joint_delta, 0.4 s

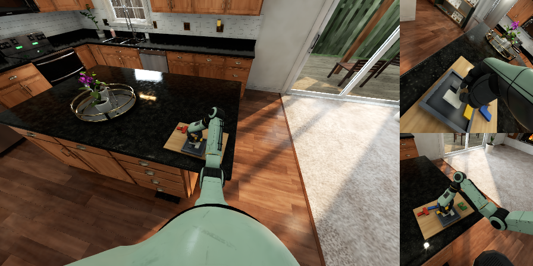R joints -8 37 75 39 -105 -71, 651 213 78, -1 1 -100, -4 100 1, 8, tips 20 42 148, 31 70 150, 9 69 150, -13 52 68. Torso joints 714. Base. Camera 107 22 778, 65 19 -74, 28 -96 0

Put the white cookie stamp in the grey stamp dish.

R501496497501509494492t501509497i499495498m499496498r500499500 B500500500
